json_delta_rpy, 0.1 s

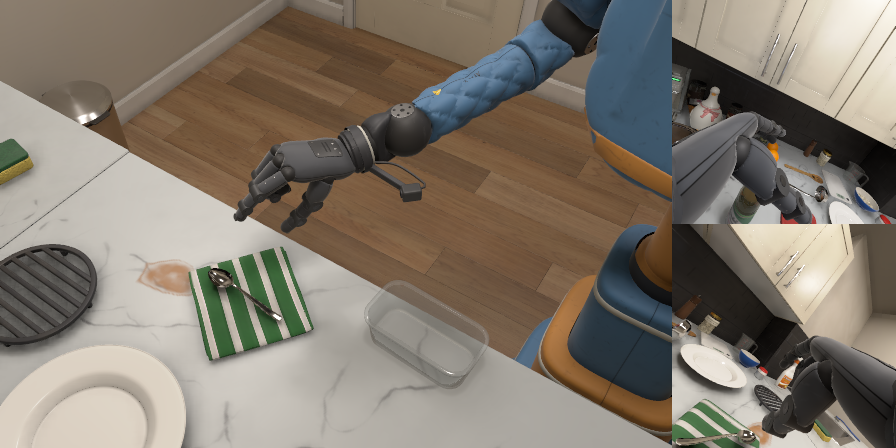R 371 -487 159, 60 -38 -70, 59 -38 71, 47, tips 17 3 123, 27 89 125, 6 44 75, -13 40 66. L 441 34 417, 43 -80 -41, -90 -43 -11, 96, tips 17 13 122, 29 -106 124, 6 -107 125, -18 -107 121. Camera 785 -70 792, -54 -39 -75, -57 82 -2

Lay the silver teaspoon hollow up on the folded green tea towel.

{"right": {"position": {"x": -0.7, "y": 1.2, "z": -0.7}}, "left": {"position": {"x": 0.2, "y": 0.4, "z": -0.1}}}
